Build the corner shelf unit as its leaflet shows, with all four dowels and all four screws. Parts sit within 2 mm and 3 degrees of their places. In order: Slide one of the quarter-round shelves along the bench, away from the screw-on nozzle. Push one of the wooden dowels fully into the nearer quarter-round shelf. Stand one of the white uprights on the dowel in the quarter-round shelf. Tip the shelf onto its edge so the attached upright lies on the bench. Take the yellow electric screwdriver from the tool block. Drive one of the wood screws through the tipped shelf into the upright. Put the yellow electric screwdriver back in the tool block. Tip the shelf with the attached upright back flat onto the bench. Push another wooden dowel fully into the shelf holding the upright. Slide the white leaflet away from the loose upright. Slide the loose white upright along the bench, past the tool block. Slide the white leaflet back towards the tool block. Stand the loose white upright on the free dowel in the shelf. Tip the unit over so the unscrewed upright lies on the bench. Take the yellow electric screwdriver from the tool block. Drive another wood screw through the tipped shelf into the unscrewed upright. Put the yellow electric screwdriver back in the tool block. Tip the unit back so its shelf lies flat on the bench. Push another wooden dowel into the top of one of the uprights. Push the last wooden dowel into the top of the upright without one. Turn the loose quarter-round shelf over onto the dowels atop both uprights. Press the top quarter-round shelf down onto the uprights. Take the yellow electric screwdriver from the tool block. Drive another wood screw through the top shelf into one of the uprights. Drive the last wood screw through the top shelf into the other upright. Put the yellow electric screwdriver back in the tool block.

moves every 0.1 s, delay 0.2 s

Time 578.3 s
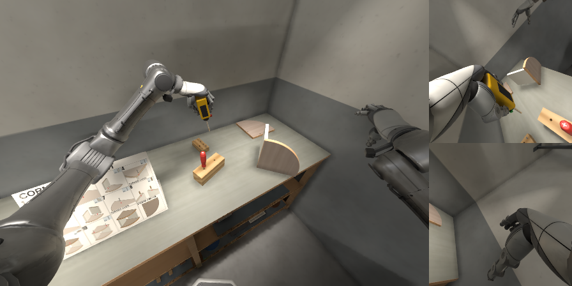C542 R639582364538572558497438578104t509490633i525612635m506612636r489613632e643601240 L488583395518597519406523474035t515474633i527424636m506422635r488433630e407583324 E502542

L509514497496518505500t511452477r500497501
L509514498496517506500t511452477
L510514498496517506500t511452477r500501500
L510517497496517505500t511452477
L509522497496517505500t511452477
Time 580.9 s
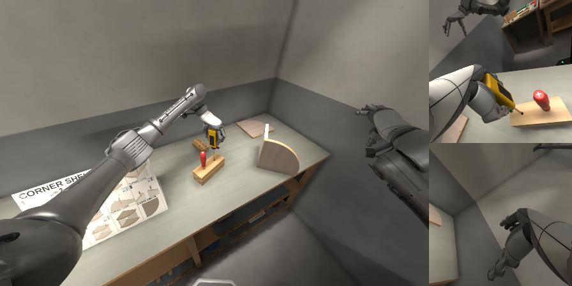C542 R639582364538572558497438578104t509490633i525612635m506612636r489613632e643601240 L498622393503600497408504539035t515474633i527424636m506422635r488436630e433581331 E502542

Lt512452477
Lt512452477
Lt512452477
Lt512452477
L499499498t512452477
L499501498t512452477
L499502498t512452477
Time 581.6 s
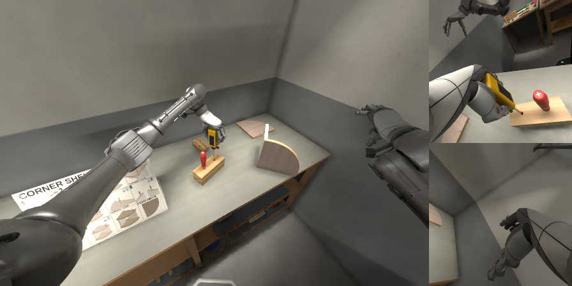C542 R639582364538572558497438578104t509490633i525612635m506612636r489613632e642601240 L497622393503600497408504539035t515474633i527424636m506422635r489433631e433581331 E502542

L498503498t512452477
L498504498t512452477
L499504499t512452477
Lt512452477
Lt512452477
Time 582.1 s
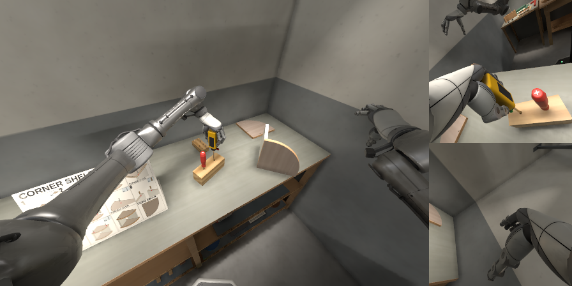C542 R639582364538572558497438578104t509490633i525612635m506612636r489613632e643601240 L497625393503600497408504539035t515474633i527424636m506422635r489433631e433582331 E502542

L499498498t512452477r499502500
Lt512452477
Lt512452477r499500500
L499504498t512452477r500497501
L499512498t512452477
L499520498t512452477r501499500
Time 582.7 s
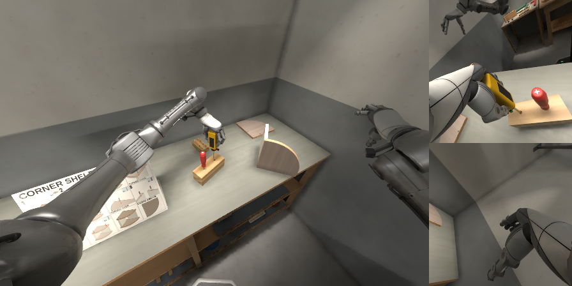C542 R639582364538572558497438578104t509490633i525612635m506612636r489613632e643601240 L497625393503600497408504539035t515474633i527424636m506422635r488434631e433582331 E502542

L498523499t512452477
L498522499t512452477r500501499
L498518499t512452477r500503499
L499511498t512452477r500504499
L498503498t512452477
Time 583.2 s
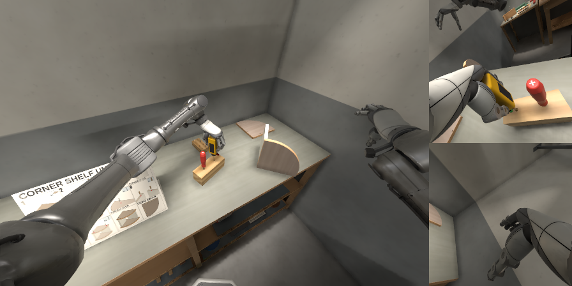C542 R639582364538572558497438578104t509490633i525612635m506612636r489613632e642601240 L497636393503600497408504539035t515474633i527424636m506422635r489432631e436586329 E502542

Lt512452477r500499500
Lt512452477r500495501
L498498498t510458482i496528491m500517494r500496501
Lt504481495i498512497m500507498r500500501
Lt500501500i500499500m499500500r500503499
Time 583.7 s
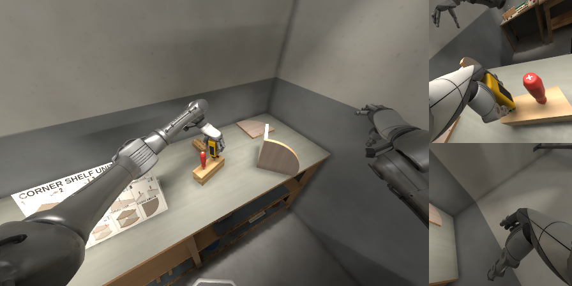C542 R638582364538572558497438578104t509490633i525612635m506612636r489613632e642601240 L497639393504600497408504539035t515474633i527424636m506422635r489433631e436587329 E502542

Lm499500500
Lm500499500r500501499
Lt500500499i500499500r500499500
Lt500501500i500498500m500498500r500498500
Lt499505500i500495500m500494500r500492500
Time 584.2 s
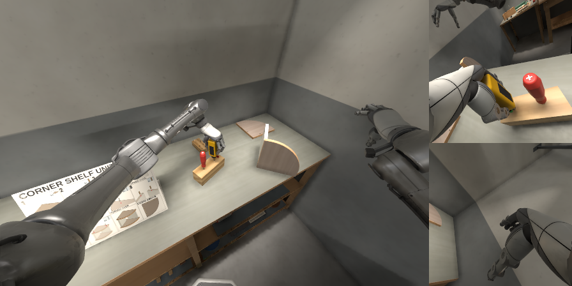C542 R638582364538572558497438578104t509490633i525612635m506612636r489613632e642601240 L497639393503600497408504539040t514477634i527421636m506420636r489433630e436587329 E502542

Lt499509500i499493499m500490499r500486500
Lt498509500i499491499m500489499r500477500
Lt498509500i499490500m500490500
Lt499508500i499491500m500491500r500486500
Li499495500m500495500r500494501
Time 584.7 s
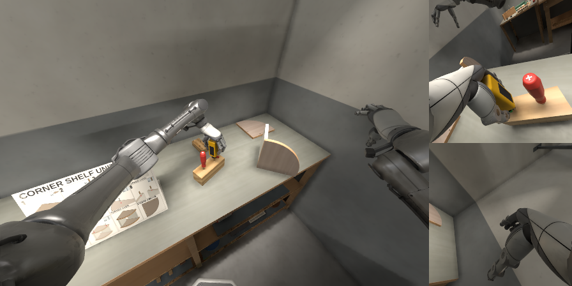C542 R639582364538572558497438578104t509490633i525612635m506612636r489613632e643601240 L497639393503600497408504539056t513484633i526414635m507410635r489418631e436587329 E502542

Lm500499500
Lm500502500
Lm500503500
Lm500503500
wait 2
L499490498
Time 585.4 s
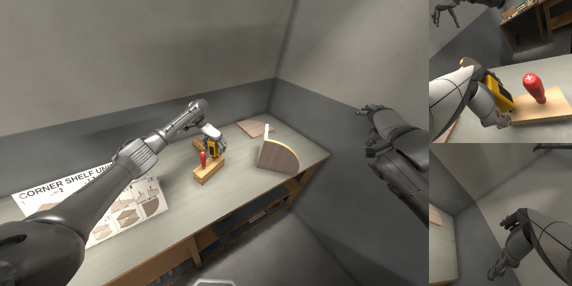C542 R639582364538572558497438578104t509490633i525612635m506612636r489613632e642601240 L497639393503600497408504539071t512492633i525406635m507405635r489405632e436587329 E502542

L499478498
L499464498
L500455498
L499451499501499501500
L498453500501496501500
